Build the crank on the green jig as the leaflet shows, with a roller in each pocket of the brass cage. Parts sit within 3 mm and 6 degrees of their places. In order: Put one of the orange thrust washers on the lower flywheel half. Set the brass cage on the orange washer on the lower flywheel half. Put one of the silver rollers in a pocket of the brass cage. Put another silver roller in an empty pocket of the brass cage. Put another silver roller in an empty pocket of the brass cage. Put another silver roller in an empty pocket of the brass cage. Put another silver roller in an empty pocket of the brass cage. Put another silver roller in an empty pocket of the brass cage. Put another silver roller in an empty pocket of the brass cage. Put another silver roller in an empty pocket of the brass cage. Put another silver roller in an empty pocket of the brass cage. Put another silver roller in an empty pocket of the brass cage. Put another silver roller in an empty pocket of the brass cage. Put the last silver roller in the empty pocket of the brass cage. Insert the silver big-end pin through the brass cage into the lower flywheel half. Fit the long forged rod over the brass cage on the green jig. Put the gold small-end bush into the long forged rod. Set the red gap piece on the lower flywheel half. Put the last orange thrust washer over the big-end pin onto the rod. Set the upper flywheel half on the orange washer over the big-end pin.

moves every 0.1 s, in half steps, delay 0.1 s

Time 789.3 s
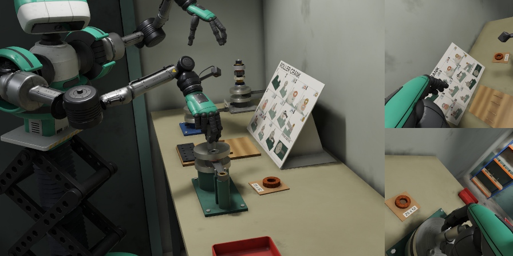C519 R505622595501600498546498411016t515531624i525561625m506562625r490543556l478542551e421585574 L509567690500600500408500539096t515512623i521394624m504394625r487393622l472396602e456565765

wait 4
Rt505532487i496482493m500483491
hold
R498498501t504529488i496483494m500485492
R498500501t501514496i498492498m499493497
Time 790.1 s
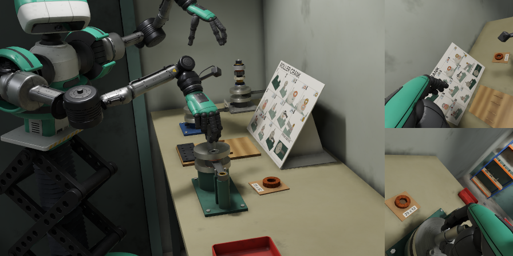C519 R505622595501600498546498411016t515530624i524561625m507562625r490543556l478542551e421585574 L509567690500600500408500539096t515512623i521394624m504394625r487393622l472396602e456565765

R498502504t499500500i501500500m499500500
R498504504t500499500i501501500m499501500
Rt500498500i500501500m500501500
Rt500498499i499502499m500502499
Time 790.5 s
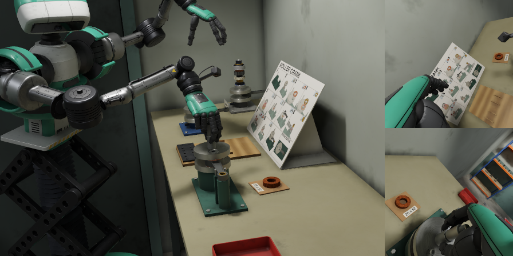C519 R505622595501600498546498411020t515529624i525564626m506564626r490543556l478542551e421585574 L509567690500600500408500539096t515512623i521394624m504394625r487393622l472396602e456565765

Rt500496499i499503499m500503499
Rt500492500i500510499m500509499r500498503l501498502
Rt500491501i499512500m501512500r500499503l500499503
Rt500494501i499508500m501509500r500498507l501498506
